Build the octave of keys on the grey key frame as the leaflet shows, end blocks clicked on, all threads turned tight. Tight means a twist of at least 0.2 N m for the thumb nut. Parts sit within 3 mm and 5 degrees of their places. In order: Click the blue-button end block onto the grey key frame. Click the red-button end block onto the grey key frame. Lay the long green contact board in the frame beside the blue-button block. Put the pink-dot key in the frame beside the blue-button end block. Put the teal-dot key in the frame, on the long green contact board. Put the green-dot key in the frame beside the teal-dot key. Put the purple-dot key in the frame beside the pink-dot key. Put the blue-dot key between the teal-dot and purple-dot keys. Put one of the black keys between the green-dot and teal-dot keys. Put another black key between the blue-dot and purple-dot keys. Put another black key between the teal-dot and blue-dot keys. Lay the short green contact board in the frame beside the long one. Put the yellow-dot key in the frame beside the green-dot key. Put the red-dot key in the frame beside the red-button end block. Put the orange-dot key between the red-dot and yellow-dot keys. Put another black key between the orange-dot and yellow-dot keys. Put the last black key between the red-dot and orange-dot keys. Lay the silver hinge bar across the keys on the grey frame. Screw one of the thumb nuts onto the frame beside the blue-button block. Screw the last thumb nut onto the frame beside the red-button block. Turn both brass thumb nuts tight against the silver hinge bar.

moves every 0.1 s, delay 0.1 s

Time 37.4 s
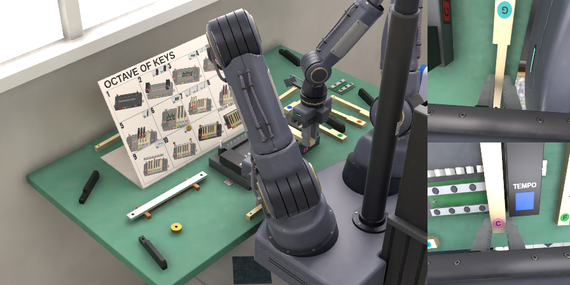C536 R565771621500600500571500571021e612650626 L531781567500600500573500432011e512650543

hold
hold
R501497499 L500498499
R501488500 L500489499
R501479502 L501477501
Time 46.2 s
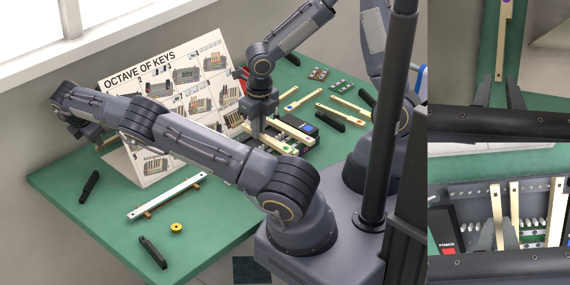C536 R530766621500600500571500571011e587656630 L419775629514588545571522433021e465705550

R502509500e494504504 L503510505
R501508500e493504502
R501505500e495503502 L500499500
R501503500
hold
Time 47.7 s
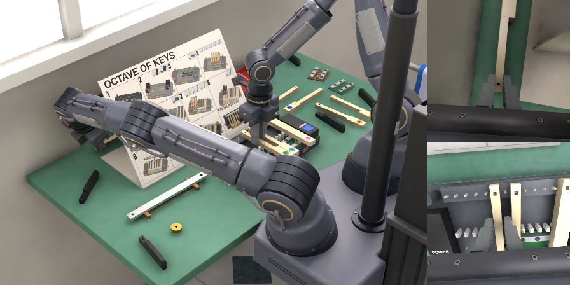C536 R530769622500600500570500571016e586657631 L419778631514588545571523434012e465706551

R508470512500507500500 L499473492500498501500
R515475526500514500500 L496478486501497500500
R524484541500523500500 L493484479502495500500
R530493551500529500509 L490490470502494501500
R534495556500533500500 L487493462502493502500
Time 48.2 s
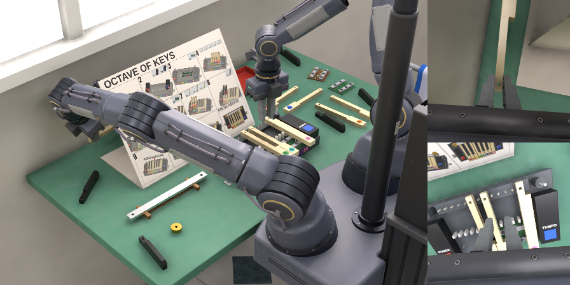C536 R539757638500600500589500545016e602652629 L416767622509587548576525440012e465695542

R535498555500534500500 L485496456502493502500
R536500556501536500500 L484498450501495501500
R536504556501537500500 L484498446500499500500
R535508556500536500500 L486498443498503500500
R535512556500536500500 L490497437496510499500
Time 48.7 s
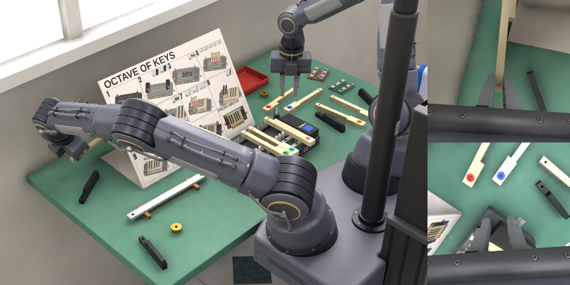C536 R557758667499600499598500482025e609653632 L407766596505587549578527444012e465690524

R533513552501534500500 L496494434494517498500
R531513548501532499500 L506492435492522497500
R525511540500527499500 L519492445492524497500
R520509531500520500500 L534493456493523497500
R514506521501513500500e500508511 L549495467494520497500
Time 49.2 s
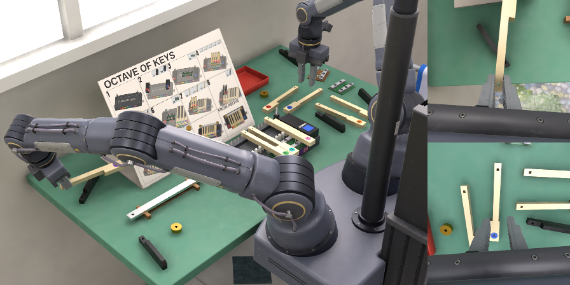C536 R571765691500600499576499435025e607658640 L413763566524592533553516417012e467687513

R508502511501508500500 L561496478495516496500
L568498488496513496500
L572499496496511496500
L573499501497509496500
L573500506497507496500
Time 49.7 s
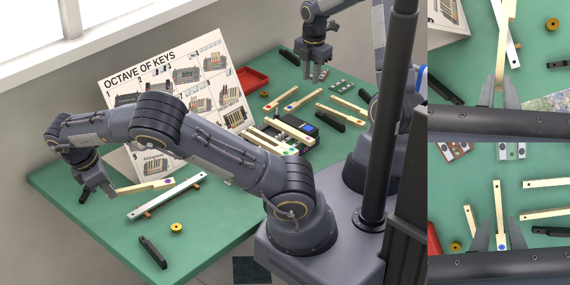C536 R573765693500600500571500430025e607659642 L443762560534592520535508407012e477673506

R501500500 L573502509497506497500
L566507511497505497500
L557514512497504497500
L542519509498503498500
L523521505
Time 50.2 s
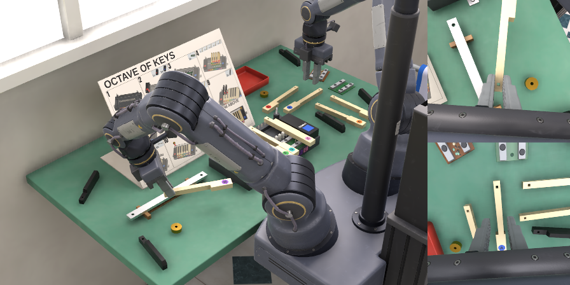C536 R573766694500600500571500430025e607659642 L477767565540591512526501404012e486664507

L509516501
hold
hold
L500499500
hold
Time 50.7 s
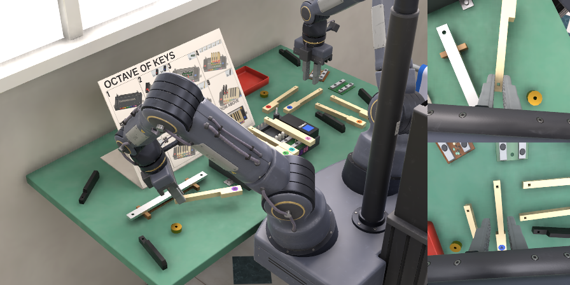C536 R573766694500600500571500430025e607659642 L480772565541591512526501403012e484666509

L500504500
L500512500
L500517499
L500516499
L500511499
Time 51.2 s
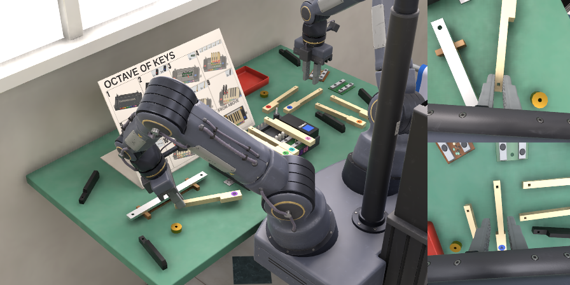C536 R573766694500600500571500430025e607659642 L480777566541591511526501403012e481668510

L500505500
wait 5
L500500499
hold
hold
hold
L501500499500500500510
L501500499500500500506
hold
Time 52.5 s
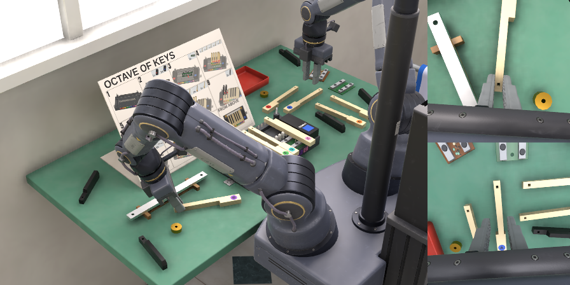C536 R573766694500600500571500430025e607659642 L480780566541591511526501403012e479670510

hold
hold
hold
L500494500
L500483500
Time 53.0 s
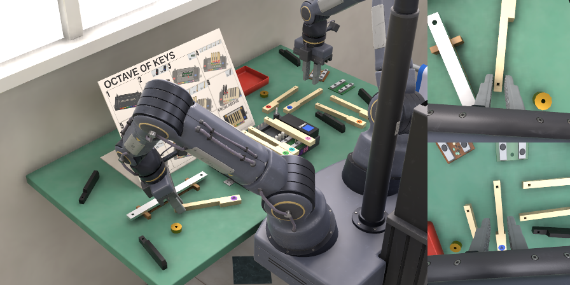C536 R573766694500600500571500430025e607659642 L480780565541591511526501403018e479670510

L501473500500499501500
L502466500500498501500
L507469501500491502500
L513476503498481505500
L521487504496470507500
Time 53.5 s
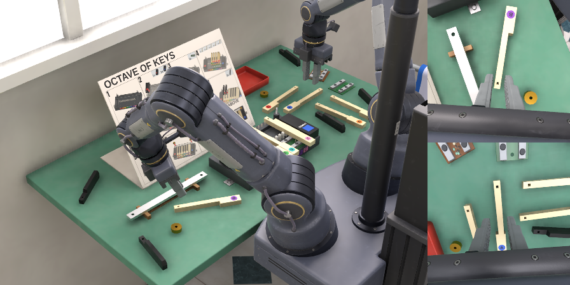C536 R573766694500600500571500430025e607659642 L482765566535592516539501408018e492659507

L527493505494460509500
L529498504492457509540
L527500503492461507540e529485506
L525501503492463505540e522489509
L525502502491464504540e515492512
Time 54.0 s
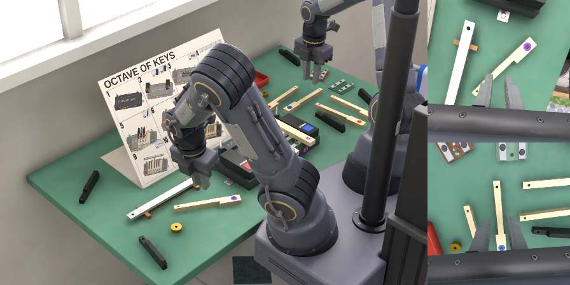C536 R573766694500600500571500430025e607659642 L496764569509598518589501455024e510649508

L525502501490464503540e509494515
L526502501490464502529e506495519
L526502501491465500500
L522502500492471499500
L516501499494479499500
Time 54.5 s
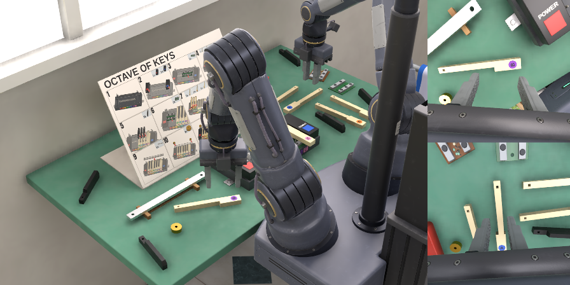C536 R573766694500600500571500430025e607659642 L507765569499600504600500510067e513647515

L510500500497487499500
L505500500
hold
L501500499500500500500
hold
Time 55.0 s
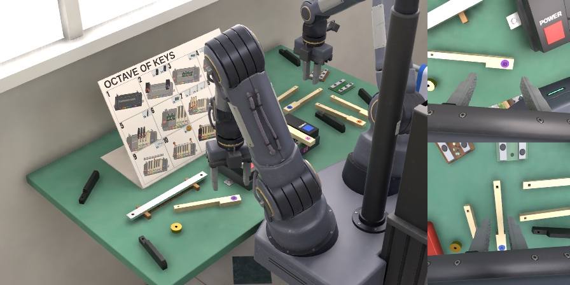C536 R573766694500600500571500430025e607659642 L511765569500600500597500525068e512647519

hold
L501509498
L501520498
L501528497
L501529498
